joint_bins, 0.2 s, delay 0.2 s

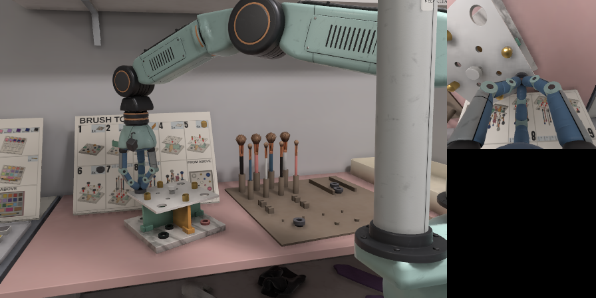R joints -46 66 42 -3 69 -8, 477 502 117, 0 1 -100, 58 81 0, 5, tips 0 -10 146, 9 5 147, -10 6 147. Torso joints 313. Base. Camera -365 461 369, 96 -20 -20, -21 -98 -2

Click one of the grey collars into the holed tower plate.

128 128 130 128 126 128 0 128 129 128 128 128 128 130 127 128 128 128 128 128
